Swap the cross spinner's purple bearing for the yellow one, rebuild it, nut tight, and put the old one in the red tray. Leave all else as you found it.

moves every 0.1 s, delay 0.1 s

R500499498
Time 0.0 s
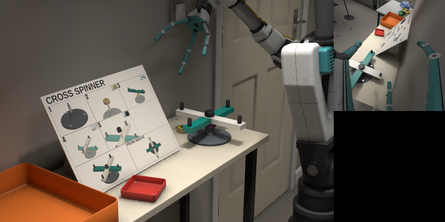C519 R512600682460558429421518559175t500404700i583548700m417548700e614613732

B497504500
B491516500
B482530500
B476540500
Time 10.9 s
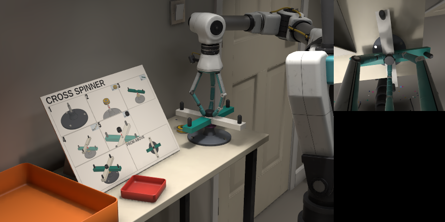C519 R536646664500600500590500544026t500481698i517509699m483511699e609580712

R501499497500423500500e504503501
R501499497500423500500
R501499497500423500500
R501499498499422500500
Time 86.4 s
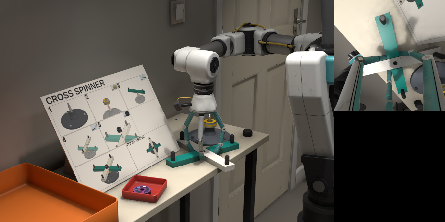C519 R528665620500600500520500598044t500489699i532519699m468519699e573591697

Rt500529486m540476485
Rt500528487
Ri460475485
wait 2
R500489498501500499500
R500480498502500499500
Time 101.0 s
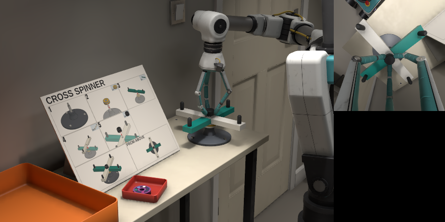C519 R536644663497600500413497549027t500482699i518510698m483511699e611584712

R499500497498575500500e501498500
R499500498498575500500
R499500498498575500500
R499500498498574500500m521483490
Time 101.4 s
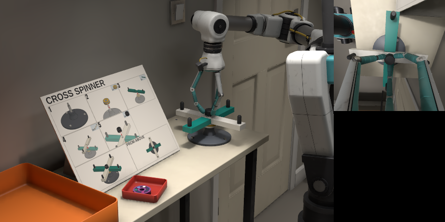C519 R536644663497600500474499597027t500482699i518510698m483511699e611584712

R499500498498574500500e504497501
R499500498498574500500
R499500498498575500500
R499500498498575500500
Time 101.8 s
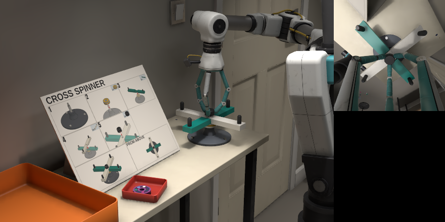C519 R536644663498600500551501586027t500482699i518510698m483511698e610583712

R499500499498575501500
R499500499499574501500i478486491m520482491
R499500499499574500500e503500501
R499500499498574500500
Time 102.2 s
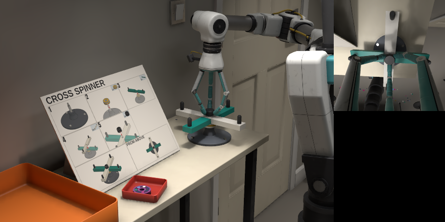C519 R536644664497600500597503524027t500482699i518510698m483511698e610583712

R499500499498575500500
R500500499498575501500e506499501
R500500499498575501500
R500500499498574501500
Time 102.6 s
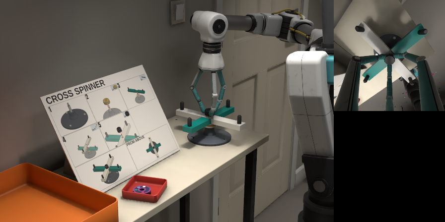C519 R536644664497600500585502447027t500482699i518510698m483511698e611582712

R500500499498574500500e505497501
R500500499498574500500
R500500499498575500500
R501500499498575500500
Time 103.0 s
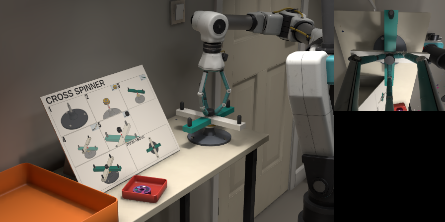C519 R536644664497600500521501402027t500482699i518510698m483510698e611581712

R501500499498575500500
R501501499498574500500e504499500
R501501499499570500500
R501500499499552500500
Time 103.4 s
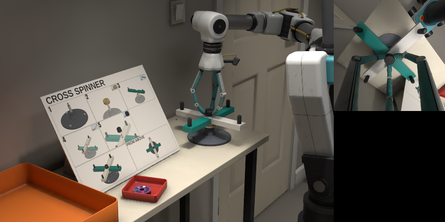C519 R536645664498600500445499416027t500482699i518510698m482510698e611580712

hold
hold
hold
hold
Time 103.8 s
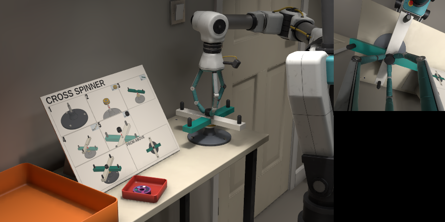C519 R536645664498600500425498434027t500482699i518510698m482510698e611580712

R500500499500501500500
hold
hold
Rt500514496i484489494m515486494
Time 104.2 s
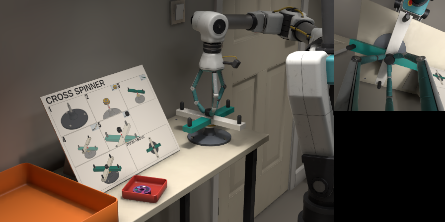C519 R536645664498600500425498434027t500482699i518510698m482510698e611580712

R501500499501499501500t500505499i495496499m505495499
R501500499501498501500t500499500i501500500m499500500
R501501499501494500500t500499500i501501500m499501500
R500501499501475500500t500498500i501501500m499501500
R499500499501453500500t500498500i502501500m499501500
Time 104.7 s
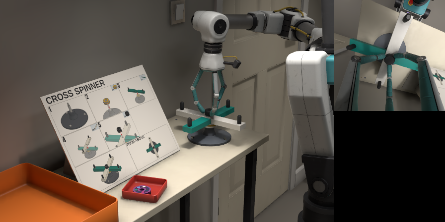C519 R537645664497600500427498432031t500480699i519512698m480512699e612580712

R499499498501435500500t500494500i505502500m496502500e502501500
R499498498502427500500t500494500
R500498498502424500500t500495500
R500499498502423500500i501501501
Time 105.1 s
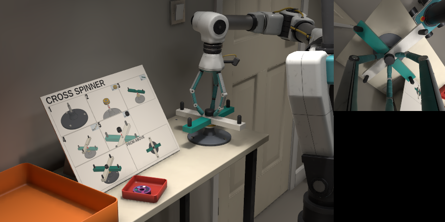C519 R536645664497600500484499401042t500473699i524514699m477514699e611581712

R500499498502423500500m499500500
R500499499503423500500e501502500
R500498498503423500500
R500498499503423500500
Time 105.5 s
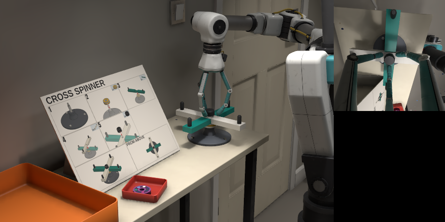C519 R536645664497600500562502421044t500472699i525514699m476514699e611582712

R501499498502423500500
R500499499502423500500e504502501
R500499499502423500500
R500499499502422500500
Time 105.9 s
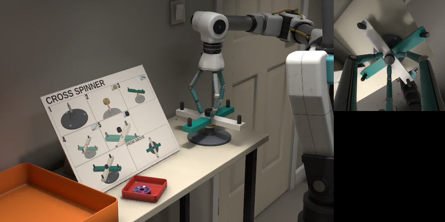C519 R536645664497600500600503493044t500472699i525514699m476514699e611582712

R500499498502422500500
R500499498502422500500
R500499498502423500500e501503500
R500499499502423500500
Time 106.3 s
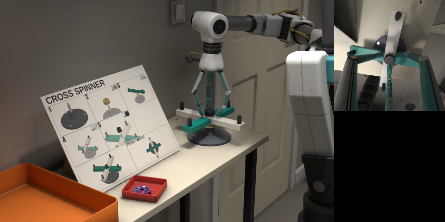C519 R536645664497600500572502569044t500472699i525514699m476514699e611584712

R500498499502423500500
R501498499502423500500e503501500
R501498499502423500500
R501499498502423500500
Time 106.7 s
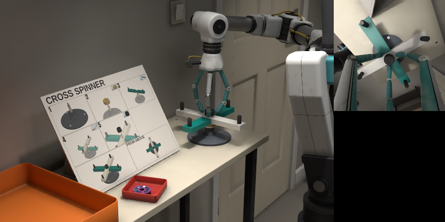C519 R536645664497600500497500600044t500472699i525514699m476514699e611584712

R500499498502423500500
R500499499502423500500e503503501
R500499499503423500500
R500499499503423500500
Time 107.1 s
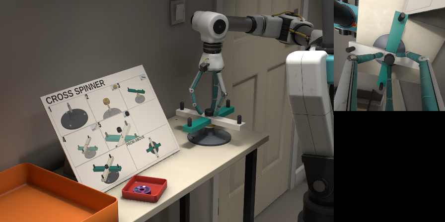C519 R536645664497600500424498565044t500472699i525514699m476514699e611584712

R500499498502422500500
R500499498502426500500e502501500
R500499498501446500500
R500498499501469500500
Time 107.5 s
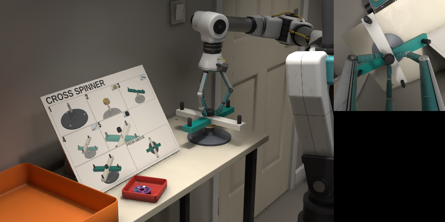C519 R536645664497600500401497489044t500472699i525514699m476514699e611585712

R500498499501487500500
hold
hold
hold
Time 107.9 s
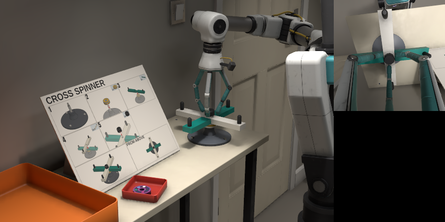C519 R536644664497600500404497471044t500472699i525514699m476514699e611585712

Rt500502500i498498500m502499500
R501499498500501500500t500504500i496497500m504498500
Rt500504500i496497500
R500499498500502500500t500504500i496498500m504498500
R500499499500503500500t500504500i496498500m503498500
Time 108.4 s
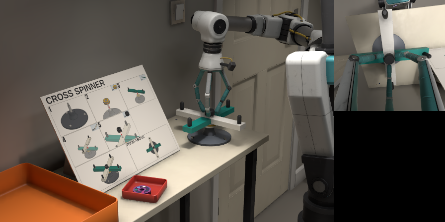C519 R536644664497600500404497472035t500476699i521512699m479512699e611585712

R500499499500508500500t500504500i496498500m503498500
R500499499499527500500t500499500i496498500m503498500
R500499499499548500500t500501500i499500500m500500501
R500499499498565500500t500508498i490495497m508495498
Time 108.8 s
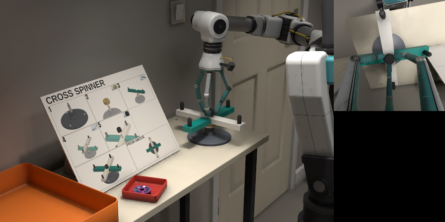C519 R536644664497600500401497486031t500477699i519509700m482511699e611585712

R500499499498573500500t500515495i481491492m517489493e503498500
R500499499498576500500t500513496i481491493m517490493
R500499499498577500500i481492494
R500499499498577500500i482494494m515490494
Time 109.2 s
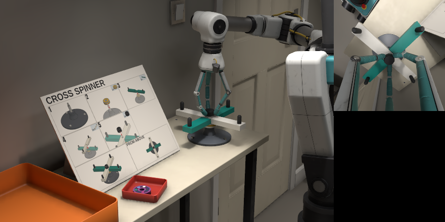C519 R536645664497600500419498559027t500480699i518507699m483511699e611584712

R500499499498577500500e504499501
R500499499498577500500i481494494
R501499499499577500500
R501499498499577500500
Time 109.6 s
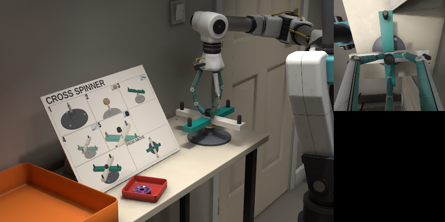C519 R536645664498600500489500599027t500480699i518508699m483511699e611584712

R501499498498577500500e503498500
R500499498498577501500
R500499499498577501500
R500499498498577501500
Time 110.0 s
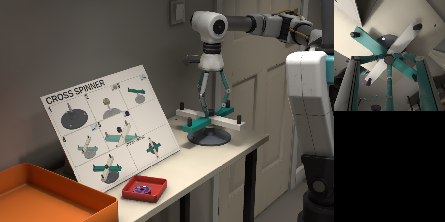C519 R536645664497600500566502575027t500481699i518508699m483511699e611583712

R500499498498577500500e502498500
R500499498498577500500
R500499498498577500500
R500499498498577500500
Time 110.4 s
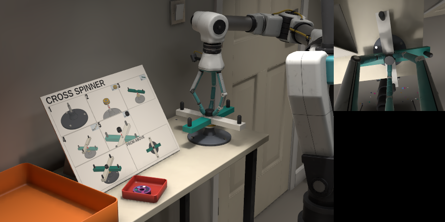C519 R536645664498600500600502502027t500481698i518508699m483511699e611582712

R500499498498577501500t500513496i479492493m518488493e505499501
R500499498498577501500t500515495i476491491m520486492
R500499498498577501500t500517494i474490490m523485490
R500499498498577500500e503497500
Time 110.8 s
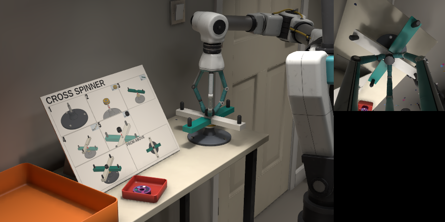C519 R536645664497600500569502428027t500481698i518508699m483511699e611582712

R499498498498577500500m523485491
R499498498498577500500
R499499498498577500500
R499499498498577500500e502498500
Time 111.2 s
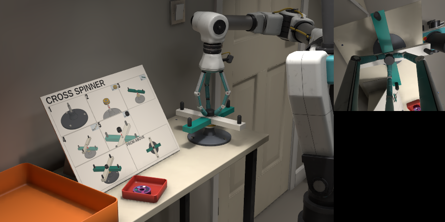C519 R536645664498600500493500400026t500481698i518508699m483511699e611581712

R499499498499573500500
R499498498499554500500
R499498499500531501500
hold
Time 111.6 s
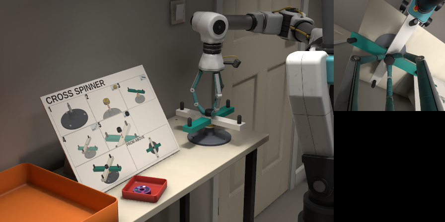C519 R536645663498600500429498429026t500481698i517508699m483510699e611580712

hold
hold
hold
Rt500512496i480493493m518489493
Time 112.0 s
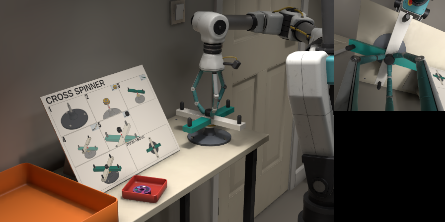C519 R536645663497600500425498434027t500481698i518508699m483511699e611580712

R499499499500499500500t500504499i493498498m506496498
R499499499500498500500t500499500i501500500m499500500
R499499499500494500500t500499500i501501500m499501500
R500499499501475500500t500499500i501501500m498501500
R500499499502453500500t500498500i501501500m498501500
R500499499502435500500t500496500i503502500m497502500e502501500
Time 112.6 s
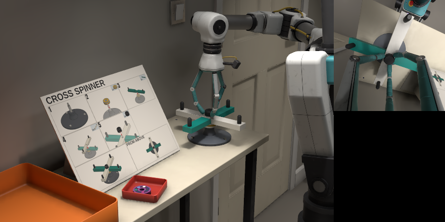C519 R536645664497600500434498425032t500478699i520509699m481512699e611581712

R500499498502427500500
R500498498502424500500i503502500m497501500
R500498498502423500500i502502500m498501500
R500499499502423500500t500499501i501502500
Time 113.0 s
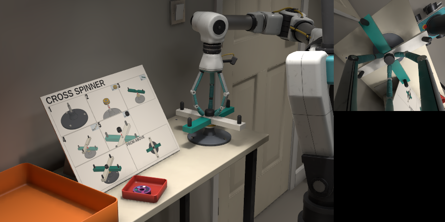C519 R536645663497600500504500400039t500474699i523511699m477513699e611581712

R501499499502423500500i500502500e504503501
R501499499502423500500
R501498499502423500500t500499500
R500499498503422500500
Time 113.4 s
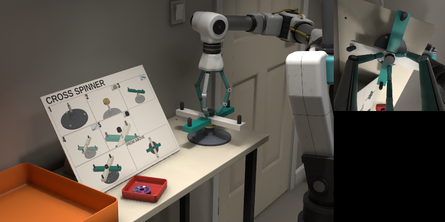C519 R536645664498600500577502436041t500473699i524513699m477514699e611582712

R500499498503422500500e503503501
R500499498502422500500
R500499499502423500500
R500499499502423500500e504502501
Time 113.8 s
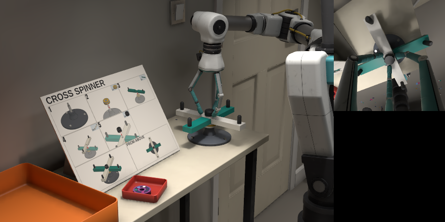C519 R536645664498600500599502515042t500472699i524513699m477514699e611583712

R500499499502423500500
R500499498502423500500
R501499498502423500500
R500499498502423500500e502503500
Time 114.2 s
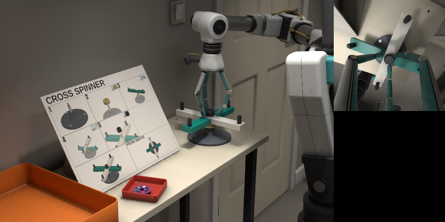C519 R536645664497600500556501583042t500472699i524513699m477514699e611584712

R500499499502422500500
R500498499502422500500
R500499499502422500500e503501500
R500499499502423500500
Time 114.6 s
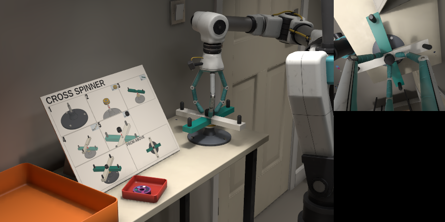C519 R536645663497600500476499597042t500472699i524513699m477514699e611584712

R500499499502423500500
R500499499502423500500
R500499499503423500500
R501499498503423500500e501502500
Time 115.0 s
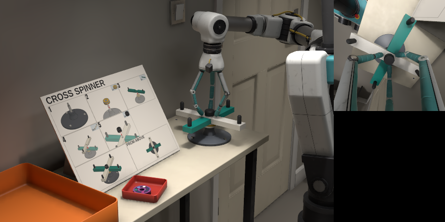C519 R536645664497600500412498548042t500472699i524513699m477514699e611585712

R501499498502426500500
R500499498502445500500
R500499499
hold
